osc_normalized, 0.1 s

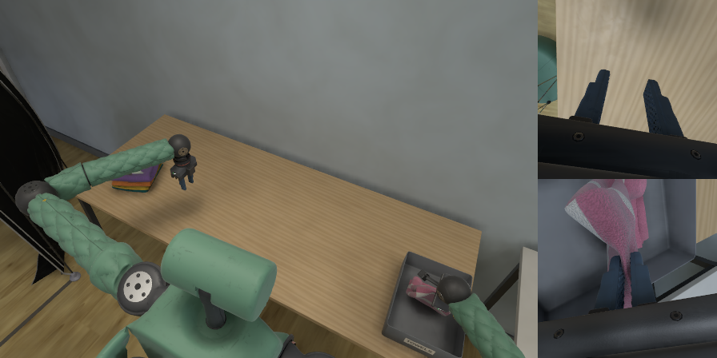R 643 -477 183, 48 0 -88, 88 1 48, 9. L 590 568 241, 0 0 -100, 100 1 0, 38. Base. Camera -189 -260 1332, 63 35 -70, 49 -87 1

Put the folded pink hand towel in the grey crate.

[-0.041, -0.002, -0.044, 0.006, 0.030, -0.001, 0.91, 0.000, 0.000, 0.000, 0.000, 0.000, 0.000, 0.30, 0.000, 0.000, 0.000]
